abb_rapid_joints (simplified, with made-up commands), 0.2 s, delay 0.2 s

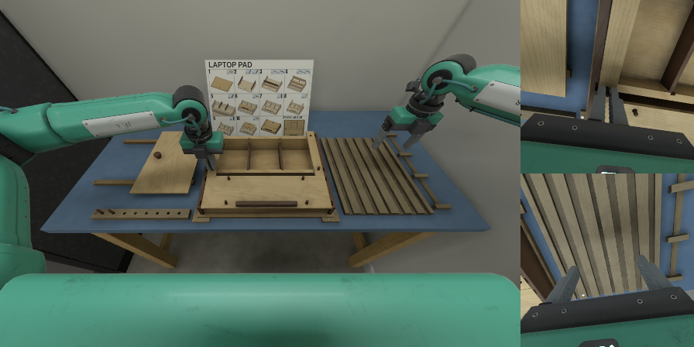R joints 116 68 -114 105 -81 88 36, 540 -418 128, 0 0 -100, -1 -100 0, 90. L joints 92 43 -91 117 -89 89 74, 501 159 78, 0 0 -100, 0 -100 0, 7. Torso joints 586. Base. Head 0 52. Camera 130 -1 505, 62 0 -79, 0 -100 0
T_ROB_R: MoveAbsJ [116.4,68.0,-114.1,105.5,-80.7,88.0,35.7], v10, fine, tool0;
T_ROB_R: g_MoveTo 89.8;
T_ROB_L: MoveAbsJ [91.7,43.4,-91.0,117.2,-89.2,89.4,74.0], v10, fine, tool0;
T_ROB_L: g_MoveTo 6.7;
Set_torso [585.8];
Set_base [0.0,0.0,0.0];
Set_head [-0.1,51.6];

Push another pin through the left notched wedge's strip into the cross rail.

T_ROB_R: MoveAbsJ [116.4,67.9,-114.1,105.3,-80.7,88.0,35.7], v10, fine, tool0;
T_ROB_L: MoveAbsJ [90.6,43.5,-91.5,117.1,-90.4,88.5,73.8], v40, fine, tool0;
T_ROB_L: g_MoveTo 0.0;
Set_base [0.0,-0.1,0.0];
